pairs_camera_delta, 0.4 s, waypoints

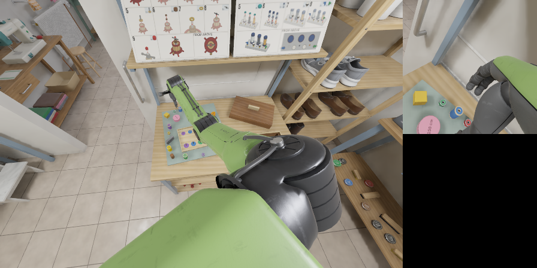R -170 -210 843, 1 52 85, -37 -79 49, 71, tips 15 4 125, 24 90 125, 6 90 125, -10 40 66. Base. Camera 1663, 0 -53 -85

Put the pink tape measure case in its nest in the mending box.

position x=-11 y=+70 z=+111 rotation rx=+0.0 ry=-1.2 rz=-0.8 grip=+1 thumb thumb_x=+0 thumb_y=+0 thumb_z=+0 index index_x=+0 index_y=+0 index_z=+0 middle middle_x=+0 middle_y=+0 middle_z=+1 ring ring_x=+0 ring_y=+0 ring_z=+0 | base forward=+0 left=+0 turn_left=+0.0
